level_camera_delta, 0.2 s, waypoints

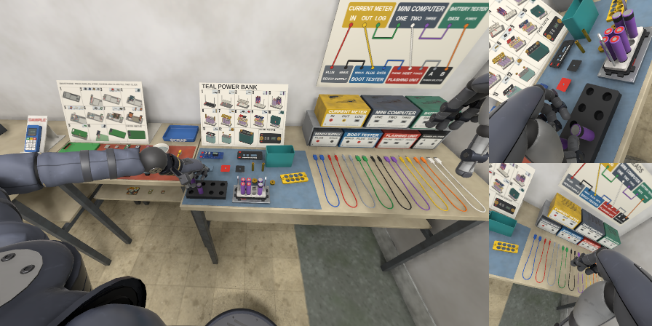R 316 181 223, 0 100 0, 34 0 94, 96, tips 15 -12 123, 21 106 124, 4 106 125, -13 107 122, -28 104 102. L -173 549 432, 0 100 0, -61 0 -79, 13, tips 18 -27 107, 18 -67 108, 6 -44 74, -10 -41 66, -22 -39 60. Base. Camera 621, 0 71 70, 100 0 0

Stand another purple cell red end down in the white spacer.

R500500500 L500511500500500500499t500500500i500500500m500500500r500500500l500500500 B500500500
